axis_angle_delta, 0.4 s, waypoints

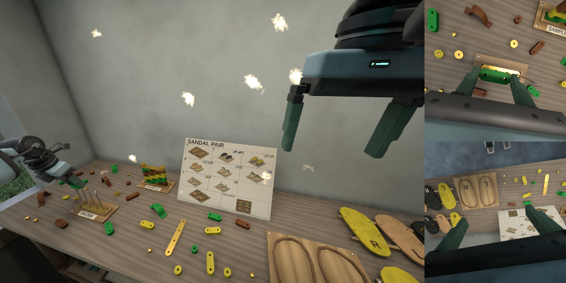R 412 -129 451, 0 0 -100, 0 100 0, 110. L 547 643 144, 32 -9 -94, -10 -99 6, 58. Base. Camera 194 15 548, 89 15 -43, 16 -99 0

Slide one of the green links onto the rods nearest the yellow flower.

right position: 0.0 0.0 0.0
left position: 0.1 0.2 -0.7; rotation: 0.12 -0.99 0.05 0.3; gripper: 4.9
base: 0.0 0.0 0.0
